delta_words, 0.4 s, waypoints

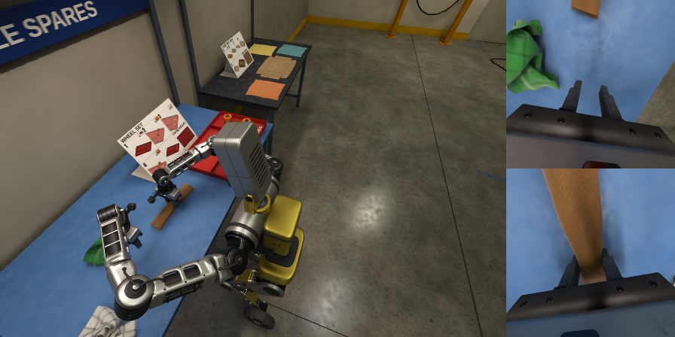R -404 992 664, 0 100 0, -92 0 38, 37. L -466 872 401, 0 100 1, 93 1 -37, 33. Base. Camera 1005, 0 74 68, 100 0 0

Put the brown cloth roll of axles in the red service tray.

R up 8 tipaway 0 close 9 L right 0
